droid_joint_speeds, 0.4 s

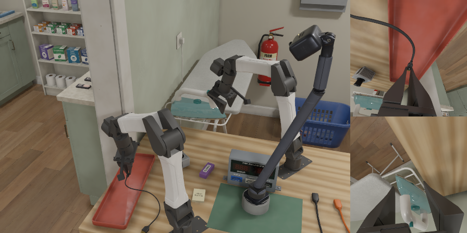R joints 7 16 82 65 91 -8, 435 -261 137, 30 2 -95, -26 96 -6, 70. L joints -6 8 106 54 73 -51, 389 315 72, 22 -28 -94, 74 68 -3, 10. Camera -627 822 993, 69 -51 -51, -60 -80 -2

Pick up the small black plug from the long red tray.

[0.38, -0.47, 0.42, -1.00, -0.04, -0.41, 0.13, 0.09, -0.01, -0.32, 0.14, -0.38, 0.84, 1.00]
